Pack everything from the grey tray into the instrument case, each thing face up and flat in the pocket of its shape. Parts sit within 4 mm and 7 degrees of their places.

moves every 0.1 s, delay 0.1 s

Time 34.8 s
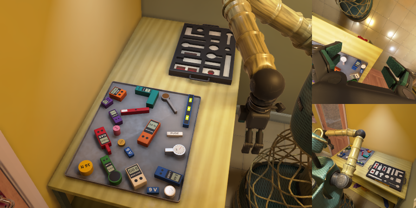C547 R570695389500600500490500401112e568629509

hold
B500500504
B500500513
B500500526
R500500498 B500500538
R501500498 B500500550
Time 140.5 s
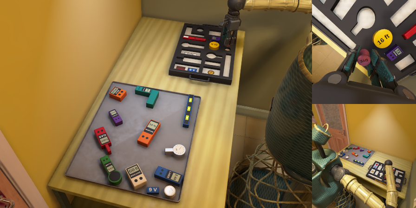C547 R599751598500600499475500597030e717703608

R506516505
R501510501
hold
R500501500
hold
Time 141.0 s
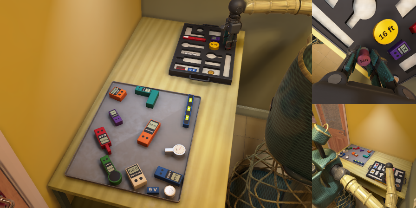C547 R601757601500600500475500597030e721705606

R500500499
hold
hold
R499499499
R499499498
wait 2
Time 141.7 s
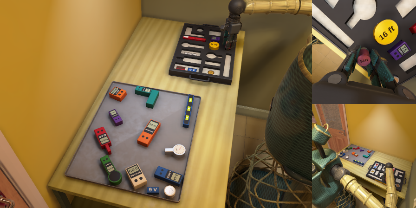C547 R601757600500600500475500597030e721704606

hold
R500500500
R499502499
R499504499
R499504499
R500504499
R500504499
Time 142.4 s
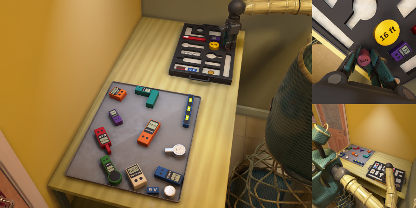C547 R601758600500600500475500597030e720704606

R500504499
R500504500
R500504500
R500504500
R500503499
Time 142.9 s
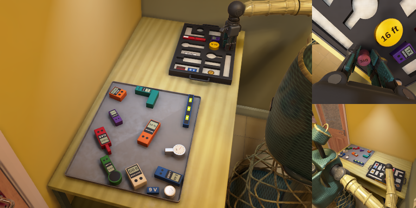C547 R601761600500600500475500597030e721704606

hold
hold
hold
R499500500500500500510
R499500500500500500508
R500499499
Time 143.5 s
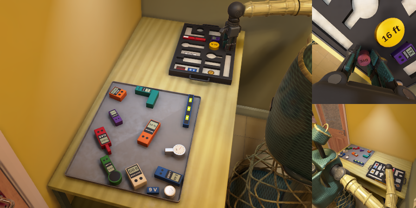C547 R601762600500600500475500597032e721704606

hold
R500496499
R500490500
R497481495
R493473487
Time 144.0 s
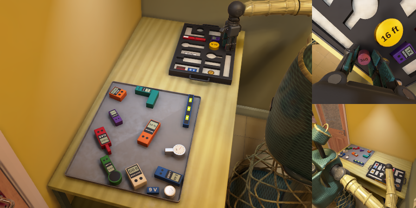C547 R601760600500600500475500597038e721704606

R486475475500498500506
R479484463500495500500
R474491454500492500500
R473495452500488499500
R473498452499486499500
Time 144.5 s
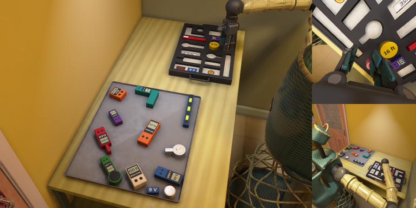C547 R592750585500600500468500595044e709697611

R473499452499485500500
R473499452499484501500
R473500452499484500500
R473500452499485500500e442474505
R473500452499485500500
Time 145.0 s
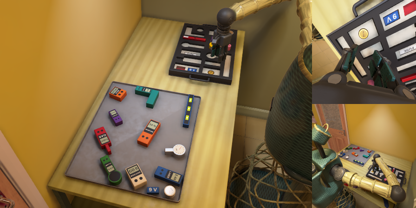C547 R578749560501600500443500582044e682680617

R473500451499484501500
R473500452499484501500
R472500451499484500500
R472500452499485500500e436482488
R473500452499485501500e437487484
